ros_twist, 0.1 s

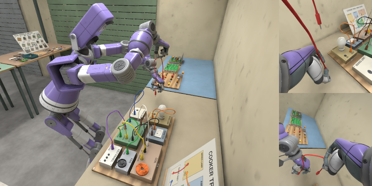R 584 -34 377, 7 3 -100, 89 46 8, 0, tips 17 41 107, 19 54 108, 6 45 64, -10 43 56. L 571 -5 115, -20 -29 -94, -77 64 -3, 13, tips 17 -27 107, 17 -67 107, 6 -43 74, -10 -40 66. Base. Camera 395 -999 694, 5 86 -50, 100 -5 1

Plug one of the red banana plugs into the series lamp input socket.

right_twist: {linear: {x: 0.000, y: 0.000, z: 0.000}, angular: {x: 0.00, y: 0.00, z: 0.00}}
right_gripper: {position: 0.000}
right_thumb: {thumb_x: 0.000, thumb_y: 0.000, thumb_z: 0.000}
right_index: {index_x: 0.000, index_y: 0.000, index_z: 0.000}
right_middle: {middle_x: 0.000, middle_y: 0.000, middle_z: 0.000}
right_ring: {ring_x: 0.000, ring_y: 0.000, ring_z: 0.000}
left_twist: {linear: {x: -0.002, y: 0.011, z: -0.015}, angular: {x: 0.00, y: 0.00, z: 0.00}}
left_gripper: {position: 0.011}
left_thumb: {thumb_x: 0.000, thumb_y: -0.023, thumb_z: -0.010}
left_index: {index_x: 0.003, index_y: 0.030, index_z: 0.001}
left_middle: {middle_x: 0.000, middle_y: 0.000, middle_z: 0.000}
left_ring: {ring_x: 0.000, ring_y: 0.000, ring_z: 0.000}
cmd_vel: {linear: {x: 0.000, y: 0.000}, angular: {z: 0.00}}
